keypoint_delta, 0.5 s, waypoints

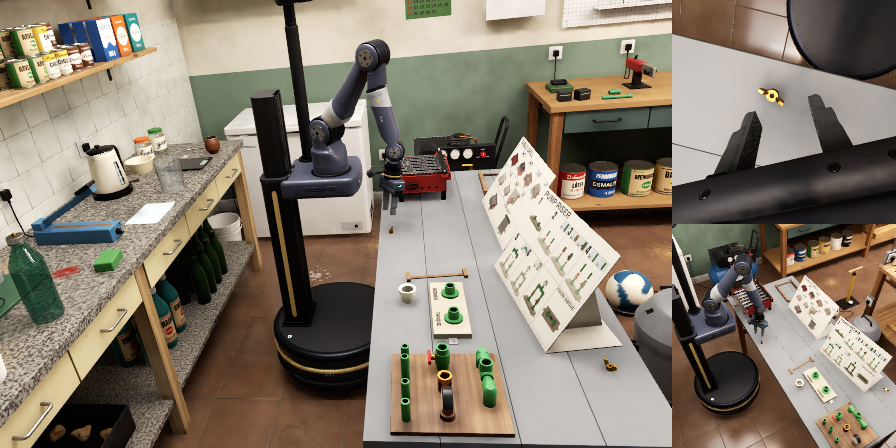R 115 825 1759, -16 98 -11, -40 4 92, 48. Base. Camera 914, -5 44 90, 99 10 0

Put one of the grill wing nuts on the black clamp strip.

R499519479442497525500491536 B500500500
